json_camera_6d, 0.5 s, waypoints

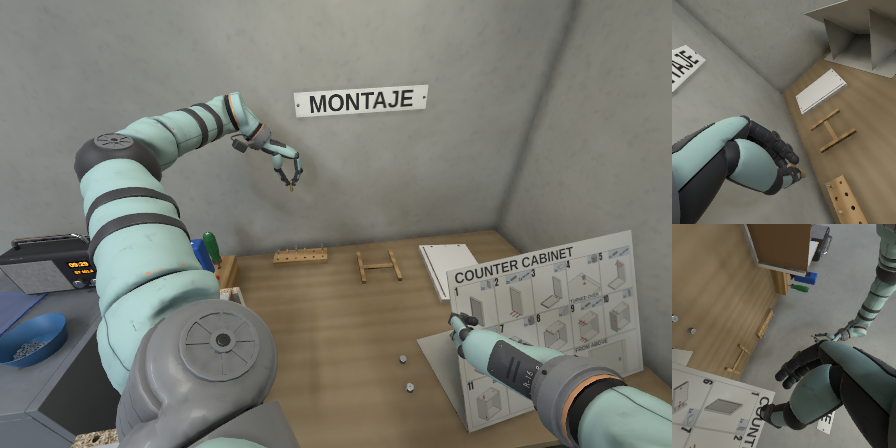R 192 142 328, 46 8 88, -84 -27 47, 30, tips 12 17 105, 17 60 105, 3 60 106. L -119 -112 684, 7 84 55, -95 21 -21, 1, tips 13 -32 104, 20 -46 105, 5 -45 105. Base. Head 53 31. Camera 591, -4 -84 -55
{"right": {"position": [0.192, 0.142, 0.328], "rotation": [-0.275, 0.960, 0.057, -0.842, -0.269, 0.468], "gripper": 0.030, "thumb": [0.012, 0.017, 0.105], "index": [0.017, 0.060, 0.105], "middle": [0.003, 0.060, 0.106]}, "left": {"position": [-0.119, -0.112, 0.684], "rotation": [0.293, 0.506, -0.811, -0.954, 0.214, -0.211], "gripper": 0.001, "thumb": [0.013, -0.032, 0.104], "index": [0.020, -0.046, 0.105], "middle": [0.005, -0.045, 0.105]}, "base": [0.000, 0.000, 0.000], "head": [0.925, 0.543]}

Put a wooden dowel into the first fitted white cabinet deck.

{"right": {"position": [0.193, 0.141, 0.331], "rotation": [-0.275, 0.960, 0.058, -0.842, -0.269, 0.468], "gripper": 0.030, "thumb": [0.012, 0.017, 0.105], "index": [0.017, 0.060, 0.105], "middle": [0.003, 0.060, 0.106]}, "left": {"position": [-0.119, -0.112, 0.688], "rotation": [0.291, 0.507, -0.812, -0.955, 0.212, -0.209], "gripper": 0.000, "thumb": [0.013, -0.035, 0.103], "index": [0.019, -0.045, 0.104], "middle": [0.005, -0.044, 0.104]}, "base": [-0.014, -0.018, 0.040], "head": [0.918, 0.545]}
